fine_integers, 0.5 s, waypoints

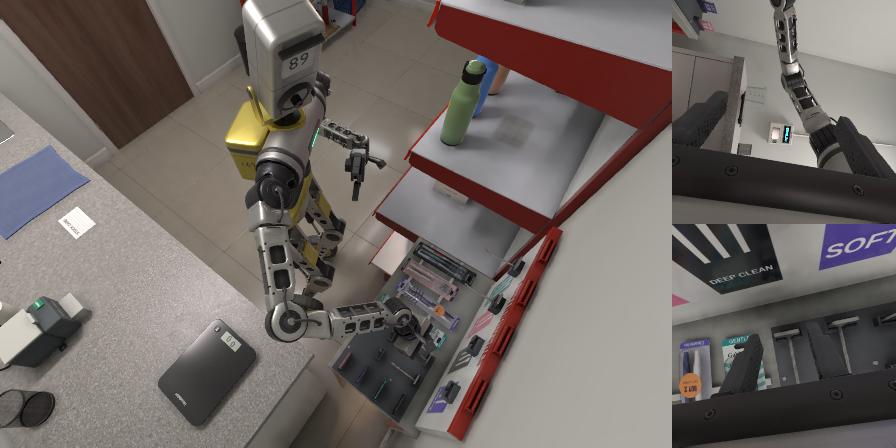R 518 -433 835, 54 -25 -81, -42 -91 0, 46. L 224 12 989, 9 -99 12, -1 12 99, 110. Base. Camera 346 -629 1843, -15 49 -86, 97 22 -5
51811,-43338,83470,28008,-6198,9166,4609,22365,1153,98905,14448,632,720,11000,0,0,0

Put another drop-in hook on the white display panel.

52853,-43866,79362,27917,-6316,9301,4609,22345,1147,98907,14448,631,721,11000,-3,1,3
